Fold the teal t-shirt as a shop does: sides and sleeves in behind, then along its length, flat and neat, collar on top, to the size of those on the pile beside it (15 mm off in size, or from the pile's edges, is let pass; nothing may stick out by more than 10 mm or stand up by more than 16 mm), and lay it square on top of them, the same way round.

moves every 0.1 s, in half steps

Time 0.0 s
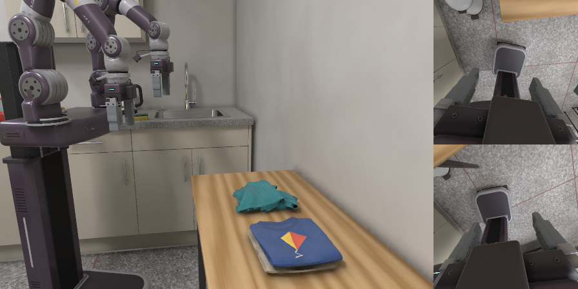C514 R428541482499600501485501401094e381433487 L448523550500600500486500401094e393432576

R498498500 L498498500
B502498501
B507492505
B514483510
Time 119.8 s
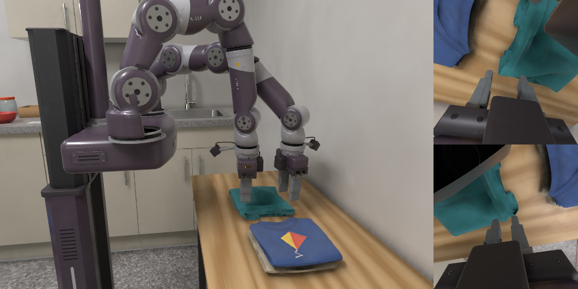C514 R520591460499599510498510401022e503466448 L552590463498599510465490593047e505491485

R499524492510502501500 L496524500506496503500
R499524494510504499500 L496522500506496503500
R500522496508504499500 L496524500506498503500
R498522500 L498524500
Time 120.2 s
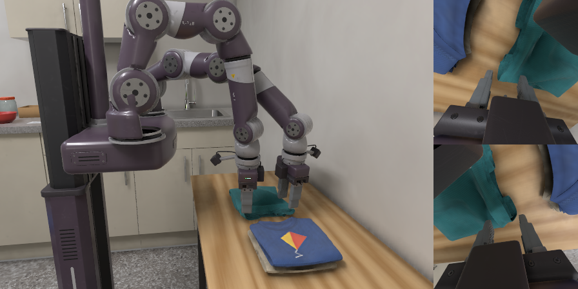C514 R520596458499599517496517402048e501472443 L552596463495599514463485592047e506497483

R498522502502500500500 L498526502502500500500
R498524502 L498526502
R498524500 L498526502
R496522500 L498524502
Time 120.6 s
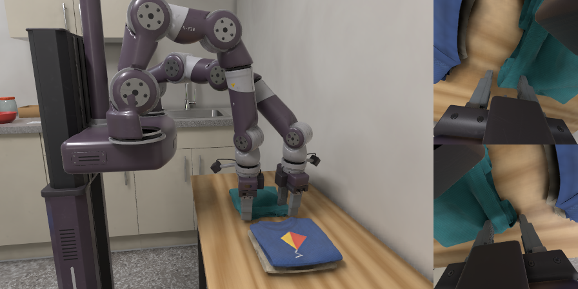C514 R520602459499598517496517402048e502478443 L552602463495599515463484592047e506503482

R498518500 L498518502
R498512502 L498512502
R498506502 L498506500
hold
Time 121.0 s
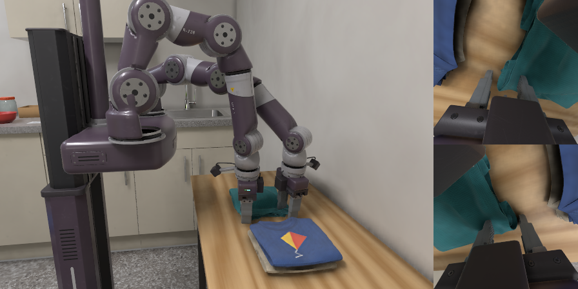C514 R520604459500599517496517402048e502480443 L552604463495599515463484592047e506505482

hold
hold
hold
L498502502
R498502504 L498504504
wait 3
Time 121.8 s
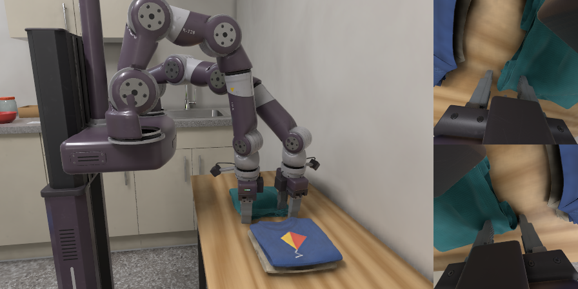C514 R520604459500599517496517402048e502480443 L552604463495599515464485592047e507506482

R498502504500500500493 L498502504500498500493
hold
R498502504502500500493 L498502502500500500493
hold
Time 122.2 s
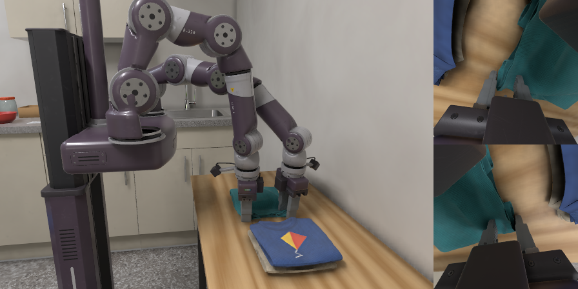C514 R520604459500599517496517402034e502481443 L552604464495599515463484592033e507506482

R498500500500500500493 L498502500500500500493
hold
R498502500500500500493 L498502500500500500493
hold
